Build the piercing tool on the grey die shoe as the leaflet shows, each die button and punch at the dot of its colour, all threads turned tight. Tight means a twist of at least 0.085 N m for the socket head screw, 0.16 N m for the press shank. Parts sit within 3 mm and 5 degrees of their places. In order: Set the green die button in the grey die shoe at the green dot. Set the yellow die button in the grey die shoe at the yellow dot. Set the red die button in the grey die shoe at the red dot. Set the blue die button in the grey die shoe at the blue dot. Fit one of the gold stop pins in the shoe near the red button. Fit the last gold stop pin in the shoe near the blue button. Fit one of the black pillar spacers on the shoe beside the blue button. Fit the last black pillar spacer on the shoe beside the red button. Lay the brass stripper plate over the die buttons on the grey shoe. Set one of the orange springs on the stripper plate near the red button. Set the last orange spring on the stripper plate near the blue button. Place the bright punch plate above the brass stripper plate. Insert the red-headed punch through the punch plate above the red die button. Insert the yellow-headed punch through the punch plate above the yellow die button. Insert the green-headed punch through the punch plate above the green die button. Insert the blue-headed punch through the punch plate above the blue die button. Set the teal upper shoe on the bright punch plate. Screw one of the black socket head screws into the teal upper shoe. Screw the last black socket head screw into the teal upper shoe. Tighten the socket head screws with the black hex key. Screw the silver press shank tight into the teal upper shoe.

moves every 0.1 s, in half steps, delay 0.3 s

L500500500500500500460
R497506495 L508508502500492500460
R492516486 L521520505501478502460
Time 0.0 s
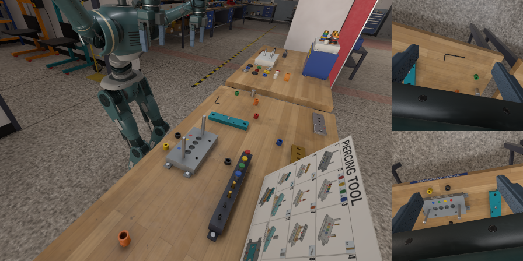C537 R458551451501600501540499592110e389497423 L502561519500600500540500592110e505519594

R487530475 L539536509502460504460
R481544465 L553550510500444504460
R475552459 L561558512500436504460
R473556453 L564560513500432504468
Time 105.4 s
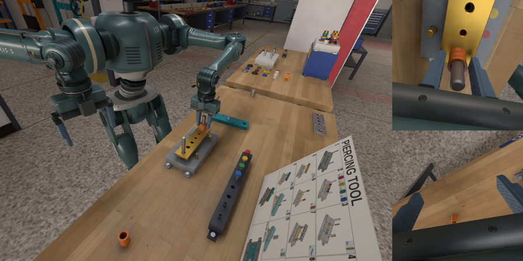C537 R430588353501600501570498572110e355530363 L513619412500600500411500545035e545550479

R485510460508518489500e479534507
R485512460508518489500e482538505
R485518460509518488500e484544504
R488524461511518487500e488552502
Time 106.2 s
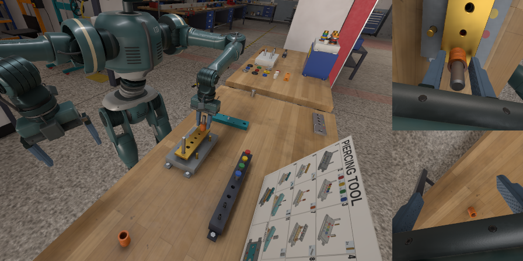C537 R425593338518598511583479552110e348544365 L513619412500600500411500545035e545550479

R528546476517506489500e528558485
R537548480516504491500e538554482
R548546483514500492500e546550480
R553542489511496494500e553536476
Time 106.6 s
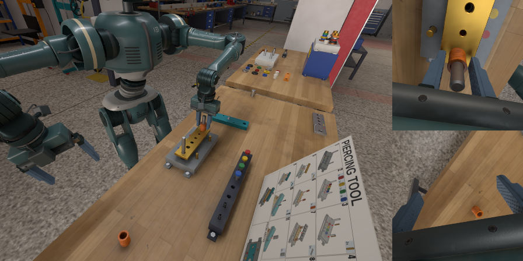C537 R427602332529593521584465542110e350557364 L513619412500600500411500545035e545550479

R561538492509494495500e559528475
R567532493508492498500e566524476
R569524492503488501500e571514475
R565516490497486504500e569498476
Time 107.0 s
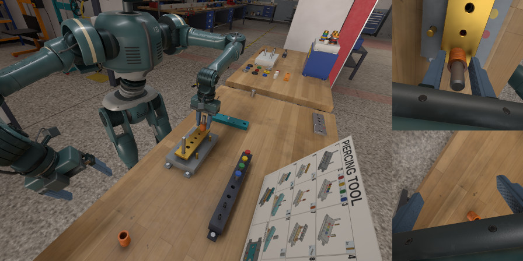C537 R437612328534589531581456537110e360567359 L513619412500600500411500545035e545550479

R555510484491486505500e566486476
R544504476486484508500e559476479
R530500468481482510500e552470483
R520494462477484512500e545468487
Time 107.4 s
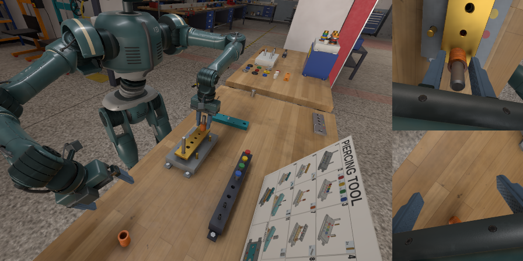C537 R452617327531588537578455543110e375570353 L513619412500600500411500545035e545550479

R514490458475484513500e540466490
R507484458477486512500e535464490
R504480457477488512500e532462492
R501476459480490513500e528468496
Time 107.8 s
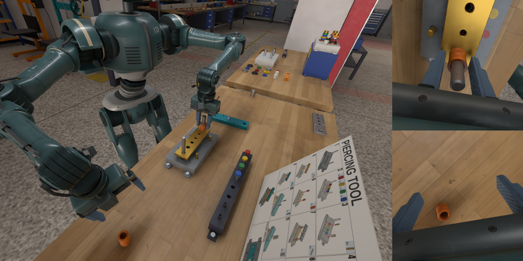C537 R460617320519594528575467558110e387564349 L513619412500600500411500545035e545550479

R500476462482490512500e524468498
R497476465482492509500e519470497
R497476470484494509500e513478500
R496480475488496507500e511482499
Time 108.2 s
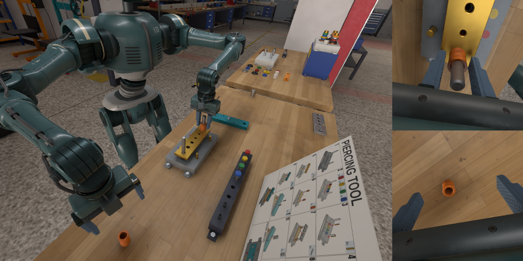C537 R461613311508599513571485569110e394556348 L513619412500600500411500545035e545550479

R498488483493496504500
R500492491496498502500
hold
hold
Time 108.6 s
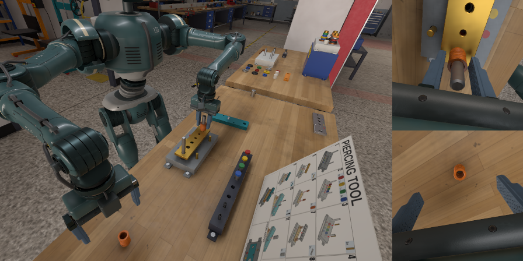C537 R460608304501600502568498573110e398551348 L513619412500600500411500545035e545550479

L500500500
hold
R499502498500500500460 L500498500
R499512498500500500460 L500484500
R500524500498500501460 L500462500
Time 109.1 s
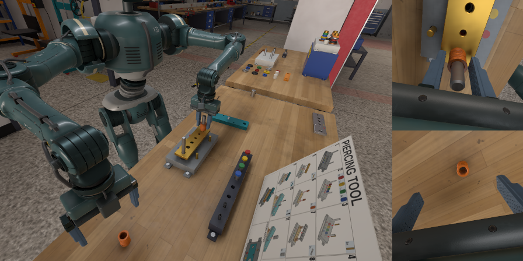C537 R460607303500600500567500574110e398550348 L513619412500600500411500545035e545550479

R500538500498500501460 L501438502
R500548500500500500460 L501422506
R500552500500500500460 L511420524
R500550500 L522430545
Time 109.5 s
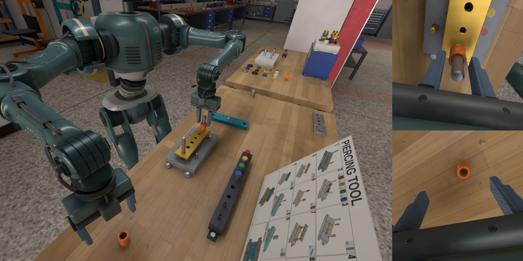C537 R460610303500600500567500574087e398552348 L513614412500600500411500545035e545548479

R500542500 L534448568
R500528500 L540466583501500502500
R500514500 L542478591
L543484593
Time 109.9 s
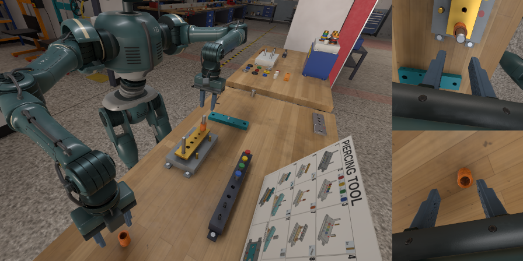C537 R460622303500600500567500574051e399556348 L516597419501600500411501546035e547540486

R500500500 L542486591e501496604
L545486592
L545486592
L544486594
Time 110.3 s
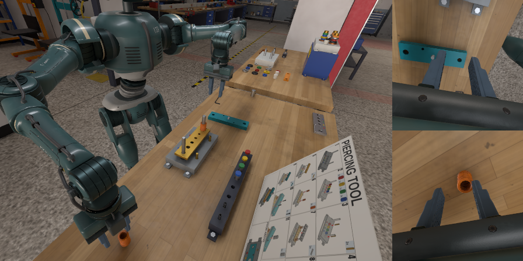C537 R460624303500600500567500574042e400558348 L526593439500600500411500546035e551540507

L544488594
L544488590
L543490588
L539494586
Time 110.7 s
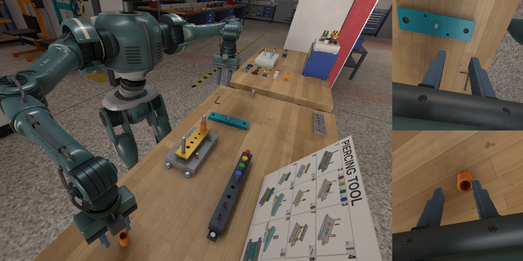C537 R460624303500600500567500574042e400558348 L535590459500600499411500546035e548541531

L532502567
L524508548
L512508523
L504504507
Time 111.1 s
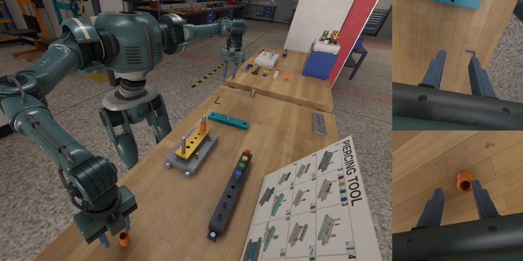C537 R460624303500600500567500574042e400558348 L544588478500600499411500546035e540545551

hold
L500500500
R501500502
R508504507
R517512511
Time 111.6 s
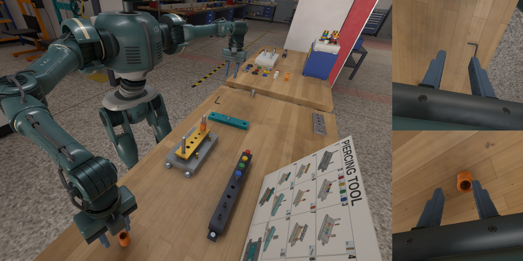C537 R460624303500600500567500574042e400558348 L547589482500600500411500546035e536547556

R515522510501498502500
R506528503
R501532502500500500500
R501530502
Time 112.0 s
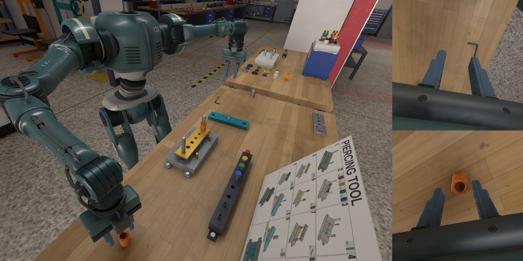C537 R463626305500600500567500574042e401558348 L547589482500600500411500546035e536547556

R500518500
R499506498
hold
R498500501500500500473
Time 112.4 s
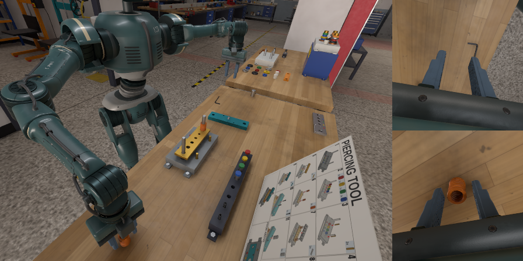C537 R463632305499600500567500574042e403561349 L547589482500600500411500546035e536547556

hold
R500500500
hold
hold
hold
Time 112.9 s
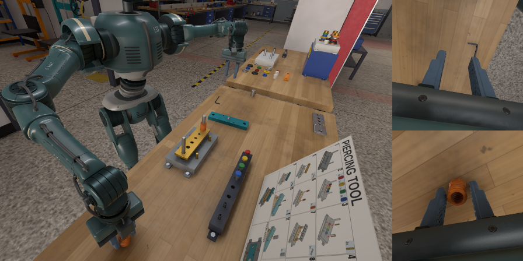C537 R463633305500600500567500574031e403562349 L547589482500600500411500546035e536547556

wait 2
R501480502e496482497
R505458509
R513440529
R525438555502500499500
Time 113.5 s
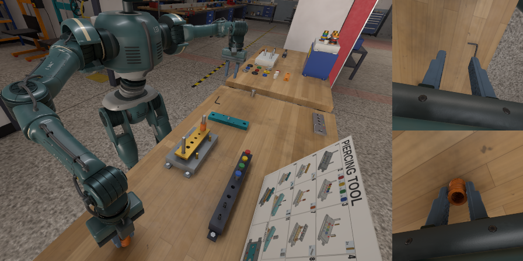C537 R463633305499600500567500574025e403562349 L547589482500600500411500546035e536547556

R534440572
R538448584
R541456589
R542460591e509480500
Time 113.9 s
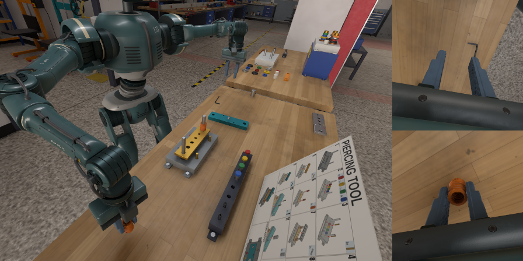C537 R465621311500600500567500574025e400556348 L547589482500600500411500546035e536547556

R541466589502500499500e518480499
R540466592e523484501
R541468594e533490503
R543470593e541488505
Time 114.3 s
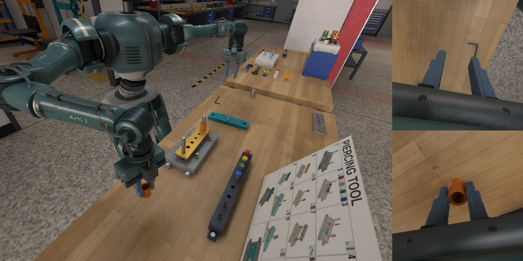C537 R474611330500600499567501574025e400552348 L547589482500600500411500546035e536547556

R543470593e547486507
R542470591e550486509
R540472592502500499500e554486512
R539480586e551486514
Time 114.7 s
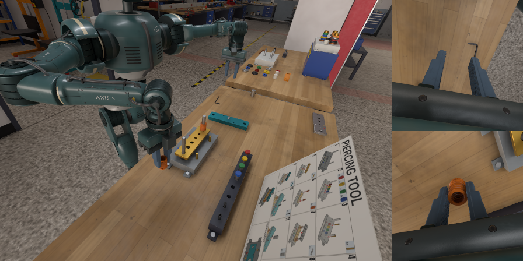C537 R483604350500600499567501574025e406549348 L547589482500600500411500546035e536547556

R532488567e543492513
R519500544
R511502524
hold
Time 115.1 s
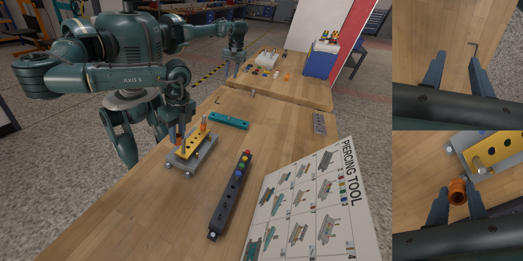C537 R491598369500600499567500574025e417545351 L547589482500600500411500546035e536547556

hold
hold
R501502502
R503504505
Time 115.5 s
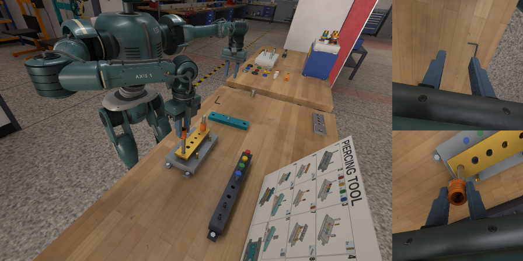C537 R494598376500600500567500574025e421546352 L547589482500600500411500546035e536547556

R504506507
R507506508
R505508504
R501510502
R498510501
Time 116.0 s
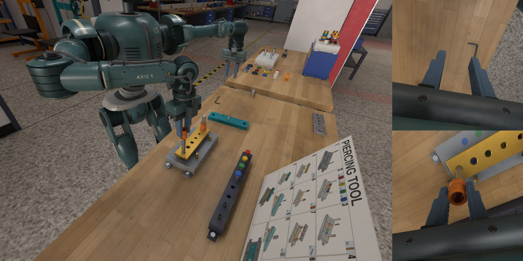C537 R495599376500600500567500575025e422546352 L547589482500600500411500546035e536547556

R500510500
R499508498
R500504500501500502500
hold
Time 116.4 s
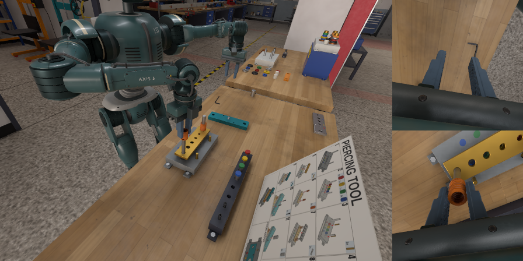C537 R495601377500600500567500574025e423547352 L547589482500600500411500546035e536547556

hold
R500502500
R499516498
R499532498
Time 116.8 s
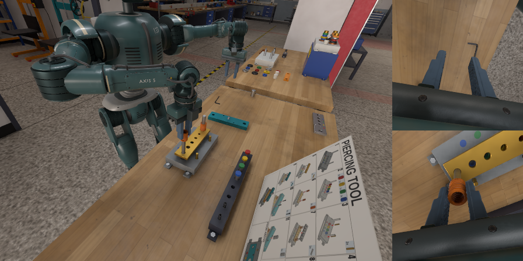C537 R495602377499600500567500574025e423548352 L547589482500600500411500546035e536547556

R500544500
R500548500499500498500
R500548500
R498544501
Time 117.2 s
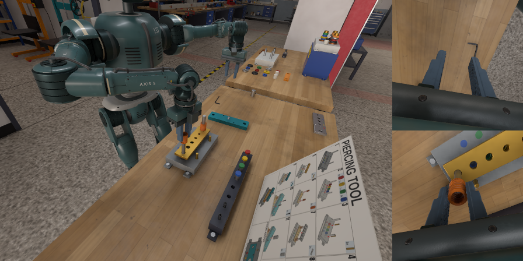C537 R495606377499600500567500574025e423549352 L547589482500600500411500546035e536547556

R498532501
R500520500
R500510500
R500504500
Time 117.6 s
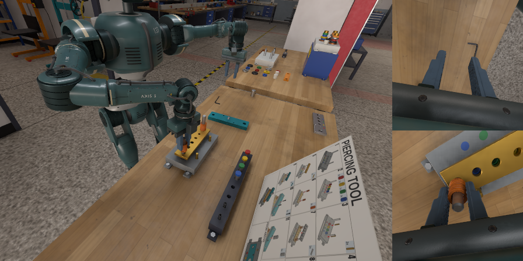C537 R495616377500600500567500574025e423555352 L547589482500600500411500546035e536547556

hold
hold
R500500500
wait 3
R500500500500500500510
hold
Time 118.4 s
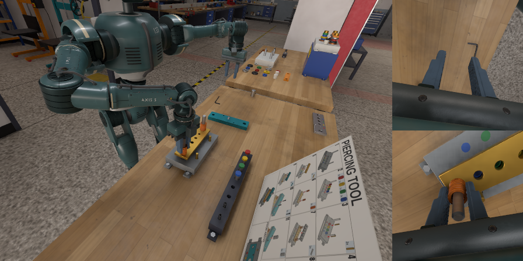C537 R495618377500600500567500574025e423556353 L547589482500600500411500546035e536547556

hold
hold
hold
hold
R500478500
